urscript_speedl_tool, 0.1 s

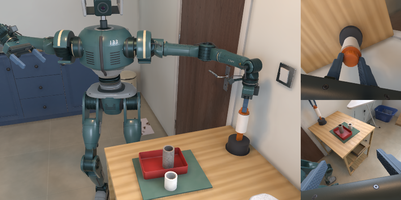R -518 401 1130, 75 56 -37, -38 -10 -92, 110. L 444 618 1107, 0 100 0, 38 0 93, 33. Base. Camera 859, 0 46 89, 100 0 0

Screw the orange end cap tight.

speedl(in_tool([0.000, 0.000, 0.000, 0.00, 0.00, 0.00]), a=5) # right
rq_move(0) # right
speedl(in_tool([0.000, 0.000, 0.000, 0.00, 0.01, 0.41]), a=5) # left
rq_move(145) # left
set_base([0.000, 0.000, 0.00])
